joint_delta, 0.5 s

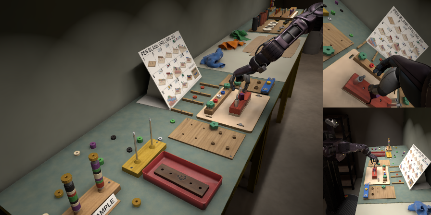R joints 112 25 -114 117 60 -61 89, 487 14 110, 2 1 -100, 96 26 3, 30, tips 12 18 105, 20 60 106, 6 61 105, -8 34 52, -18 34 46. Torso joints 628. Base. Camera -28 862 588, 67 -55 -51, -65 -76 -5

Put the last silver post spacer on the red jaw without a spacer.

R520633475415579551318501t500500500i500501500m500501499r500500503l501499503 B500500500
